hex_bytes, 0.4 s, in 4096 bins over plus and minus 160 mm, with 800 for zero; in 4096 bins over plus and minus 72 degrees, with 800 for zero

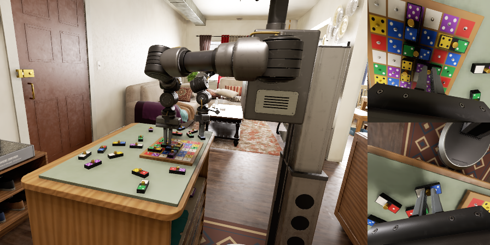R 120 374 1191, 0 100 0, 26 0 -97, 12. L -61 358 994, 0 100 0, -97 0 26, 9. Base. Camera 413, 1 25 97, 100 -5 0

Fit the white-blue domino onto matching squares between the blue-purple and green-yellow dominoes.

800800800800800800FF7800800800800800800C4A800800800
